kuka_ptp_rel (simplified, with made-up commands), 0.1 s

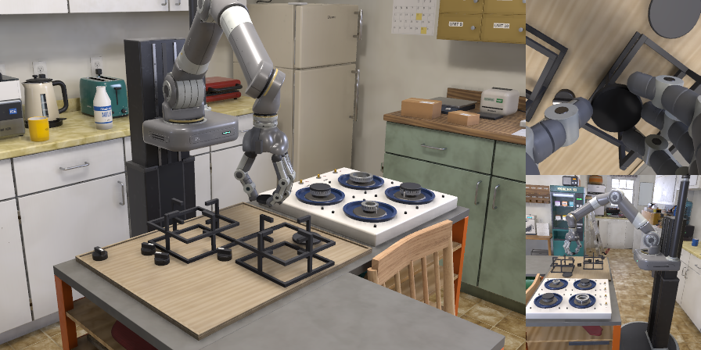R joints 13 38 -9 84 -12 67 -71, 651 -200 170, 1 0 -100, 87 50 0, 45, tips 0 -32 175, 30 21 176, 0 37 179, -30 21 177. Torso joints 809. Base. Camera 1625 -1164 645, -68 67 -30, 70 71 0

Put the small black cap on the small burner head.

PTP_REL {A1 -1.92, A2 -0.12, A3 0.26, A4 0.24, A5 -0.13, A6 -0.18, A7 2.27}
GRIP(30.8)
